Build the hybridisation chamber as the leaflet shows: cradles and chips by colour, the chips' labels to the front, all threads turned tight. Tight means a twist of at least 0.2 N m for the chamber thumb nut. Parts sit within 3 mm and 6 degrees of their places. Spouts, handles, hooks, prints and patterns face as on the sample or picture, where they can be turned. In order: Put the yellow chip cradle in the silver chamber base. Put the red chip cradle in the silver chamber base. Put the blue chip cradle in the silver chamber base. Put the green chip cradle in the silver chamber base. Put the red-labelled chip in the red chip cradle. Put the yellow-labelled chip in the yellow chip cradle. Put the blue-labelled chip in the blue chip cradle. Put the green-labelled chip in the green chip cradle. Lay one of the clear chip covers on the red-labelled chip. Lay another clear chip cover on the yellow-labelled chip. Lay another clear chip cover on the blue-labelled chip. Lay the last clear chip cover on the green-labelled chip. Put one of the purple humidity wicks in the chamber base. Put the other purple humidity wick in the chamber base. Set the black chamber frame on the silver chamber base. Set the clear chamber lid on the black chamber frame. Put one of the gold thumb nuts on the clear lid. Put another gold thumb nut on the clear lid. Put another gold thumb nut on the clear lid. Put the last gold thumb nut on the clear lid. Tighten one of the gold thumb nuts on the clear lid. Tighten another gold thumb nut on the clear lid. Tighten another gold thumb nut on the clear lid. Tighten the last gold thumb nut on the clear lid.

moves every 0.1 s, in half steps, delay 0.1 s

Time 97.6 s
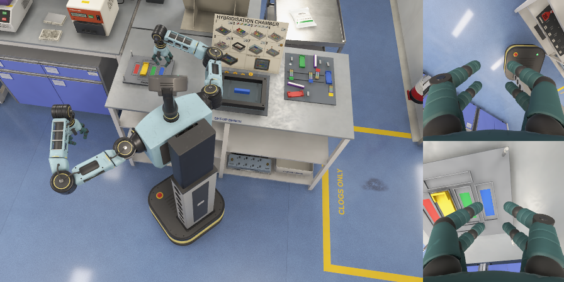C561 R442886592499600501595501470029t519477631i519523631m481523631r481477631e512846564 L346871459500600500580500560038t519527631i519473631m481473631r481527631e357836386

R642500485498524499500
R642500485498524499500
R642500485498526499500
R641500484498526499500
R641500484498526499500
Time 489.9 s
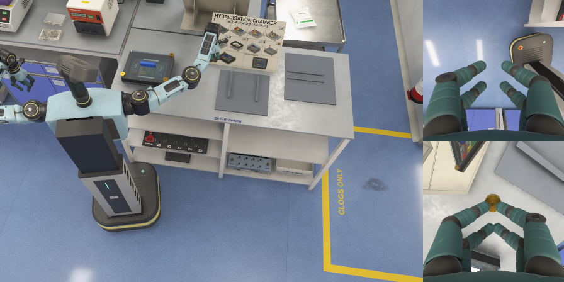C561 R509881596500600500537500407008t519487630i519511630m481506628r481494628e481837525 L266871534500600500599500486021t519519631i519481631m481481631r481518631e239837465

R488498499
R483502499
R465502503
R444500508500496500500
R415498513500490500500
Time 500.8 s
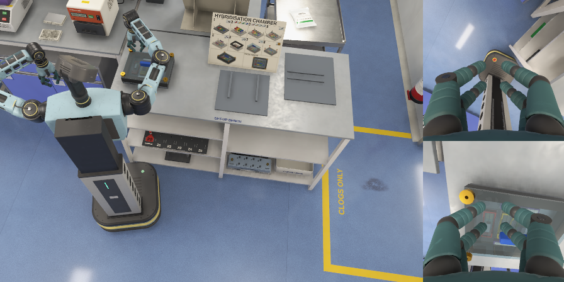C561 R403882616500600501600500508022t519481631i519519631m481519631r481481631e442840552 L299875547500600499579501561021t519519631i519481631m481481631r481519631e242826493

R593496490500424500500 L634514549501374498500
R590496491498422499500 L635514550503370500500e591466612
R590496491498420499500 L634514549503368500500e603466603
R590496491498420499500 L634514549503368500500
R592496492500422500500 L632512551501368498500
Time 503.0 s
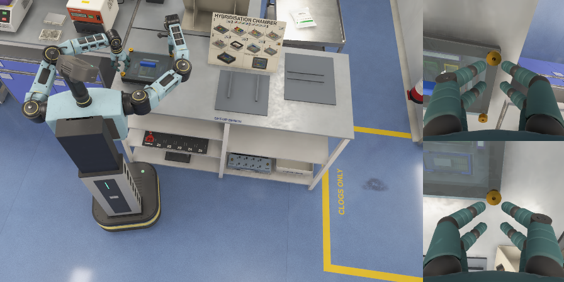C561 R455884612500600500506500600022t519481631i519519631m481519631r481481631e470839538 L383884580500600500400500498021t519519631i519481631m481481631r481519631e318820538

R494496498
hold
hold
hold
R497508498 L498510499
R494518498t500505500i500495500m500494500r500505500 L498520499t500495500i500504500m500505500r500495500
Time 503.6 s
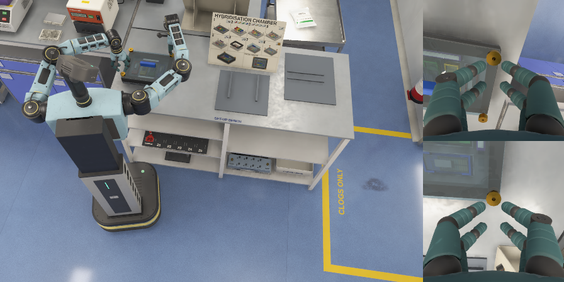C561 R455884612500600500506500600022t519481631i519519631m481519631r481481631e469839538 L383884580500600500400500498021t519519631i519481631m481481631r481519631e318820538

R494526498 L498526499
R497526498t500505500r500505500 L498526496t500495500i500504500m500505500r500494500
R498518496t500505500i500495500m500494500r500505500 L498518496t500495500i500504500m500505500r500494500
R498508496500502500500t500505500i500495500m500494500r500505500 Lt500495500i500504500m500505500r500495500
R498500496t500505500m500494500r500505500 Lt500499500i500504500m500505500r500494500
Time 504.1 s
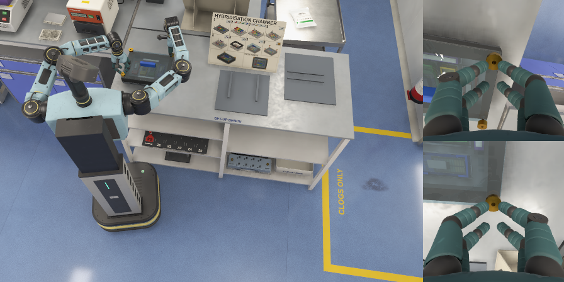C561 R454888613500600500506500600011t519487631i519514631m481513631r481487631e469841538 L383889580500600500400500498011t519513631i519486631m481486631r481513631e319823538

Rt500500499i500500499m500494500r500505500 Lt500501500i500504501m500505500r500494500
Ri500500499m500495500r500505500 Li500499500m500505500r500494500
Rt500502499i500498499m500498499 Li500499500m500505500
Rt500512496i500485494m500487493r500513493 Lt500490496i500514494m500513494r500487493
Rt500520491i500472486m500474483r500525484 Lt500481491i500527485m500525484r500475483
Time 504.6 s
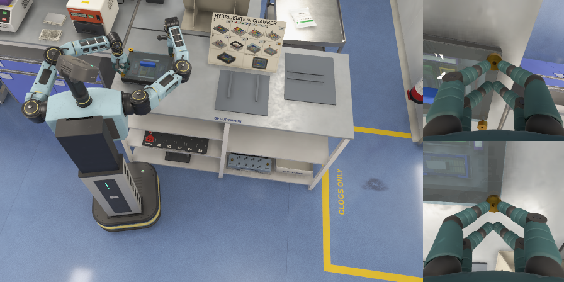C561 R454889612500600499507501600009t519488631i519513631m481506632r481492632e469841538 L383889580500600500400500498009t518514631i519488631m481492632r481506632e319823538

R496498495501526498500t500527485i500463476m500467474r500533475 L502502497502526501500t500474486i500536476m500533475r500467474
R495498486501572498500m500467475 L511502496502570501500
R492498481500614500500m500468476 L516502492500612500500
R489500479502636501500r500531477 L517502488500634500500r500469476
R485500481500644500500t500526485 L515502484500642500500
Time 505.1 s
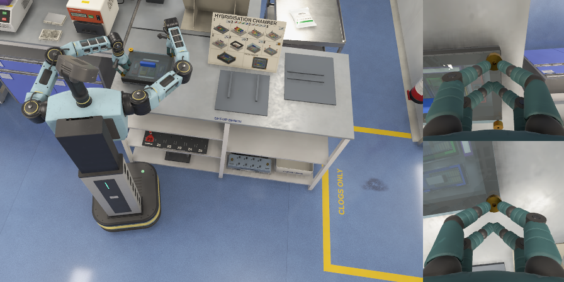C561 R454889611500600500539500592009t518489631i519513631m481504630r481495630e471841536 L384889580500600500405500530008t519513631i519488631m481494630r481504630e320824538

R479498484500646500500 L513502480500646500500
R478498489500648500500 L510502477500646500500
R476498492500648500500 L505502476500646500500
R475498496500648500500 L498502476501644498500
R476498502500646500500 L494502475501646498500
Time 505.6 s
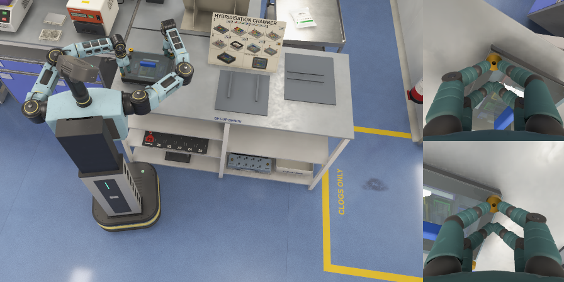C561 R450889608500600500600500510009t518489631i519513631m481504630r481495630e472843535 L387889576500600499479501598008t519513631i519488631m481494630r481504630e321826538

R478498506500646500500 L490502477501646498500
R480498510500646500500 L486502479501646498500
R482498514500648500500 L482502484501646498500
R485498516500648500500 L480502487501646498500
R489498517500648500500 L476502492501646498500
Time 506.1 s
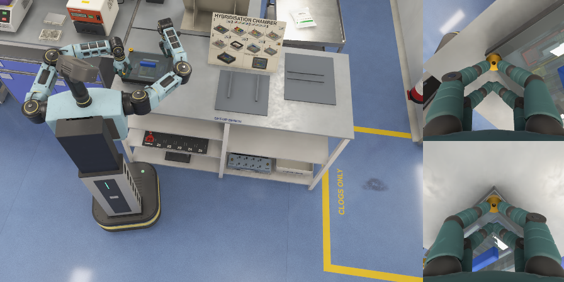C561 R446889611500600500556500417009t518488631i519513631m481504630r481495630e469844538 L386889571500600500575500566008t519512631i519488631m481494630r481504630e316827539

R494498518500646500500 L475502496501646498500
R499498517500646500500 L476502502501646498500
R504498518500648500500 L476502505501646498500
R508498516500648500500 L479502511501646498500
R512498514500648500500 L482502514500646500500
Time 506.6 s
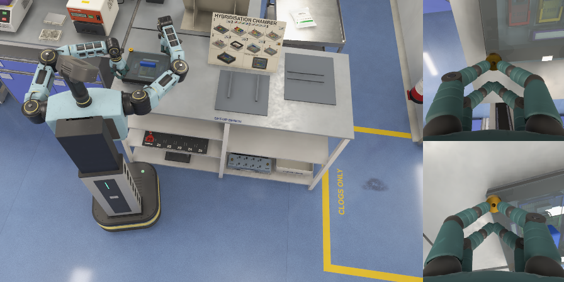C561 R446889615500600500453500412009t518488631i519513631m481504630r481495630e464844541 L381889571499600500594501466008t519512631i519488631m481494630r481504630e311829540

R516498509500648500500 L487502518498646499500
R516498505502648501500 L490502520498644499500
R517498501502646501500 L494502521498644499500
R518498496502646501500 L499502522501646498500
R517498491500648500500 L504502521501646498500
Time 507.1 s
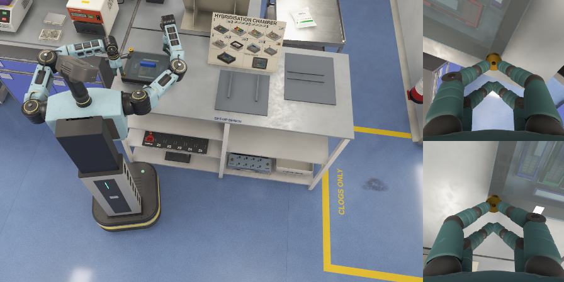C561 R450889617500600500400500501009t518488631i519513631m481504630r481495630e463845542 L378889574499600500517500401008t519512631i519488631m481494630r481504630e309831540

R517500488500648500500e510498493 L510502520500646500500
R512498487500622500500t501524487i500467479m500472480r500528480e510498493 L511502516500620500500t500477488i500533479m500528480r500472480
R507498490502574501500t501513493i500481490m500487491r500513491 L507502508500574500500t500488494i500519490m500514491r500487491
R501498496t501499498i500499498m500507499r500494499 L503500502t500501499i500501498m500495499r500507499
R498498499500506500500t500493500i500506500m500514501r500487501 L501500498500506500500t500506500i500494500m500487501r500514501
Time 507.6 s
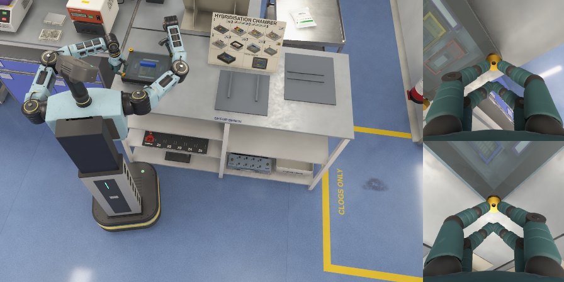C561 R453889615500600500443500582009t518488631i519513631m481505630r481494630e466845540 L379889579500600500430500429008t519513631i519488631m481494630r481505630e313832540

R497494500500486500500t500493500i500507500 L498498496500488500500t500506500i500492500
R494492501500466500500i500507501 L493494492500466500500t500507501
R490492503500436500500t500498501i500503501 L491494488500436500500t500504500i500496500
R485494506500402500500 L491494483500402500500t500501500i500499500r500502500e490488500
R480496507500378500500t500501500 L491496478500378500500t500499500
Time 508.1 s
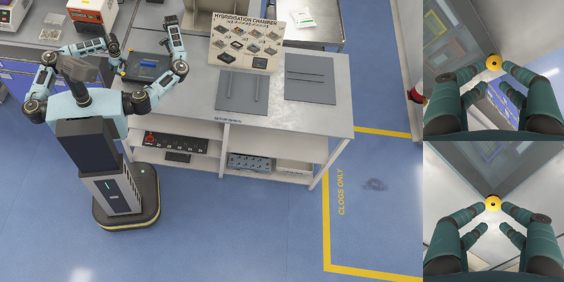C561 R453888616500600500431500572022t519481631i519519631m481518631r481482631e465845541 L379889578500600500442500418023t519520631i519481631m481482631r481517631e312832540

R478496506500364500500 L494496475500364500500
R477498500500360500500 L498498476500360500500t500499500
R475498496500358500500 L504498475500358500500
R476498492500358500500 L507500478500358500500
R477498487500358500500 L511500478500358500500
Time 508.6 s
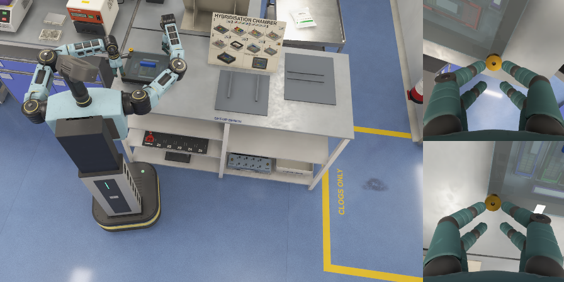C561 R449888617500600500401500484021t519482631i519519632m481518631r481482631e463843543 L378888574500600500534500406022t519519631i519481631m481481631r481518631e309829540

R481498483502358501500 L515498484501358498500
R483498479502358501500 L518498486501358498500
R490498477500358500500 L520498490500358500500
R494498475500358500500 L521500496500358500500
R497498475500358500500 L520500500500358500500
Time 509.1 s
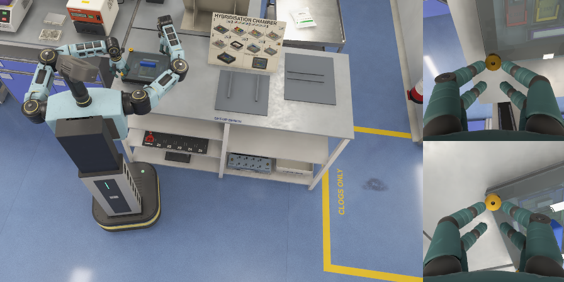C561 R445888614500600500465500406021t519482631i519519632m481518631r481482631e465843541 L382888571500600500598500482022t519519631i519481631m481481631r481518631e312828540

R501498476500358500500 L519498505500358500500
R505498476500358500500 L516498509500358500500
R511498478500358500500 L513498512500358500500
R515498481500358500500 L511498516500358500500e528490493
R517498485500358500500 L507498518500358500500
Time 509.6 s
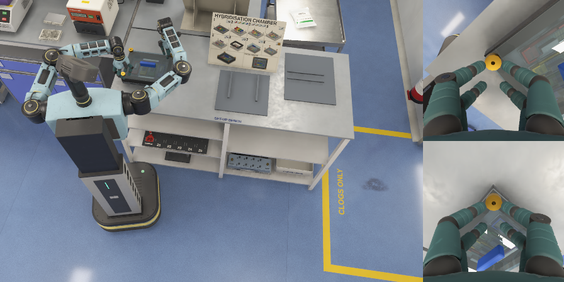C561 R446888610500600500564500423021t519482631i519519632m481518631r481482631e469843537 L386888572500600499564501577022t519519631i519481631m481481631r481518631e317827539

R518498489500358500500 L503498520502358501500
R520498493500358500500 L497498520502358501500
R521498499500358500500 L493500520502358501500
R520498503500358500500 L489500517501358498500
R517498508500358500500 L483500515501358498500
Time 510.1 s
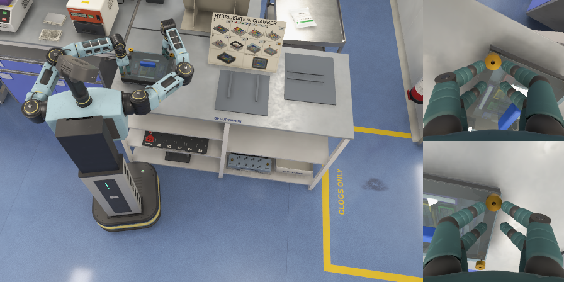C561 R450888608500600500599500517021t519482631i519519632m481518631r481482631e472842535 L387888577500600500465500594022t519519631i519481631m481481631r481518631e321825538

R516500512500358500500 L480500513501358498500
R512500514500358500500 L478500509500358500500
R509502517500358500500 L476502505500358500500
R503502515501380498500t500505500i500494499m500495500r500505500 L480504500500380500500t500495500i500504500m500506500r500495500
R502502511501418498500 L484504498500418500500
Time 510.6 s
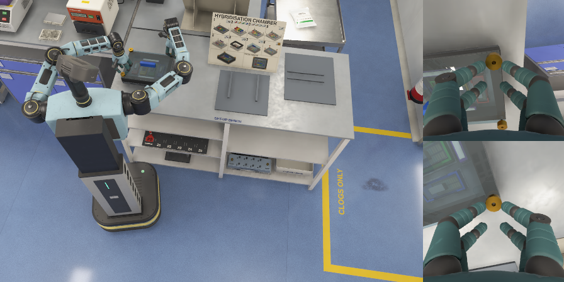C561 R454889612500600500525501597021t519482631i519519632m481518631r481482631e470841537 L383889580500600500400500507022t519519631i519481631m481481631r481518631e319822538

R499500504501456498500t500505500i500494500 L491500496500456500500t500495500i500504500r500495500
Rt500505500i500495500m500495500r500505500 L495500496t500495500i500504500m500506500r500495500
Rt500505500i500495500m500495500r500505500 Lt500495500i500504500m500506500r500495500
R498500496500500500500t500500499i500495500m500495500 Lt500495500i500504500m500506500r500495500
R500500497t500499499i500499499m500495500r500505500 Lt500499500i500504501m500506500r500495500
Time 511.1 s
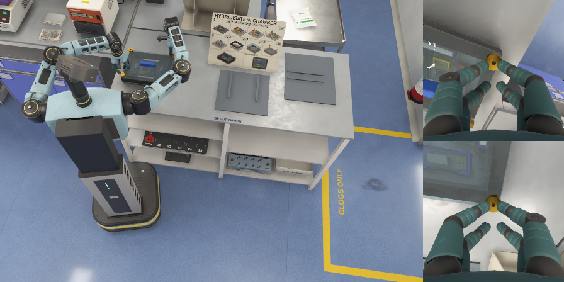C561 R454889613500600500497500600009t519488632i519513632m481511631r481489631e469841538 L381889580500600500402500479009t519513631i519487631m481490631r481511631e318822538

Ri500499499m500495500r500505500 Lt500500499i500499500r500495500
R498500496500508500500m500495500r500505500 L501502498500510500500t500498499i500501499m500501499r500499499
R497500490500548500500t500504499i500491497m500494497r500506497 L507502498500550500500t500488495i500514493m500514492r500487493
R496500482500596500500t500513494i500478489m500481489r500519489 L515502497500596500500t500479490i500527485m500527482r500474483
R493500477500630500500t500521489i500466480m500470479r500530479 L520500493501630498500t500474486i500536477m500533475r500467476
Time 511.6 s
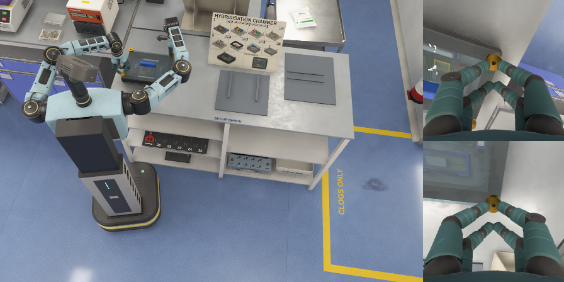C561 R454889613500600500506500600009t519487631i519512631m481506631r481493631e469841538 L382889580500600500401500487009t519513631i519487631m481494631r481507630e319822538

R488500476500644500500t500524487i500463475m500468476r500532476 L521500489501646498500
R483500479500648500500 L519500485501650498500t500474485
R479500481500648500500 L516502479500652500500i500536476
R477500487499650502500 L511502476500650500500
R474500491499650502500 L507502475500650500500
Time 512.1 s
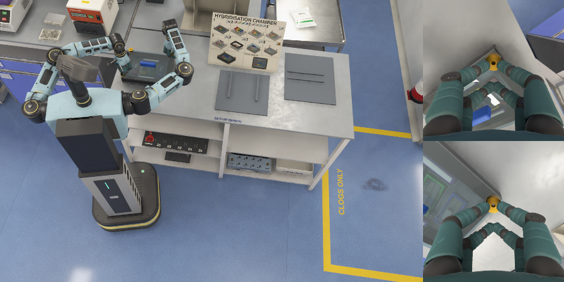C561 R452889609500600501588499548009t519487631i519512631m481505630r481495630e472843535 L386889578500600500437500577009t519512631i519487631m481496630r481505630e321825538

R472500497499650502500e490500510 L501500473500650500500
R473500502500648500500 L495500474501652498500
R475500506500648500500 L489500474501652498500
R477500510500648500500 L484500478500650500500
R482500514499650502500 L482502481500650500500
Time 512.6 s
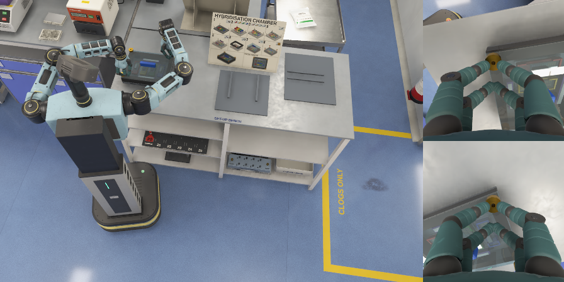C561 R447889609501600500582500443009t519487631i519512631m481505630r481495630e470843536 L387889573500600500541500591009t519512631i519487631m481496630r481505630e318826539

R487500518499650502500 L478502486500650500500
R490500520499650502500 L474502491501650498500
R494500521500650500500 L474502495498648499500
R500500520500650500500 L473502502500650500500
R505500519502650501500 L475502506500650500500
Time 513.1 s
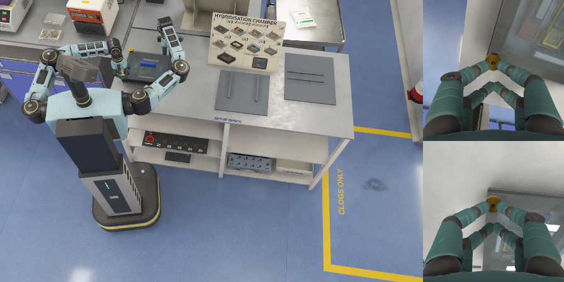C561 R445889613500600500486500401009t519487631i519512631m481505630r481495630e466844540 L383889570500600500600500505009t519512631i519487631m481496630r481505630e313828540

R511500516502648501500 L478502513498650499500
R515500514500648500500 L481502515498650499500
R518500509500650500500 L485502519500650500500
R519500505500650500500 L490502523501650498500
R520500500500650500500 L496502525500650500500
